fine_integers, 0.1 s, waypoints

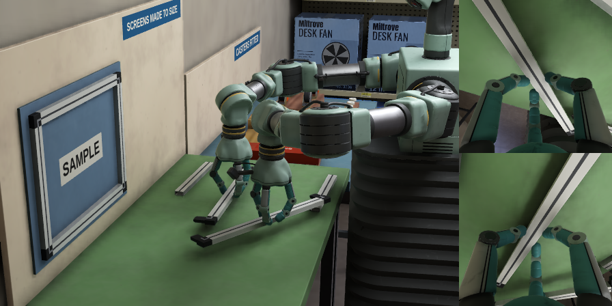R 517 71 884, 0 0 -100, -99 11 0, 28, tips 0 -25 146, 17 11 145, -17 11 145. L 400 260 898, 0 0 -100, 75 -66 0, 25, tips 0 26 147, 15 -11 144, -14 -11 144. Base. Camera 241 1811 1581, 15 -93 -32, -99 -16 0
51699,7142,88380,21004,-23358,52,2797,0,-2527,14604,1696,1114,14456,-1699,1130,14462,39968,25992,89767,-28597,-12931,-22,2528,0,2570,14655,1476,-1055,14398,-1440,-1093,14400,0,0,0

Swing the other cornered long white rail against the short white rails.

51739,7133,88552,21084,-23446,124,1393,0,-1623,14280,1480,552,14252,-1364,623,14276,39953,25970,89882,-28594,-13023,-13,1028,0,1593,14223,1328,-517,14253,-1224,-577,14218,46,29,4
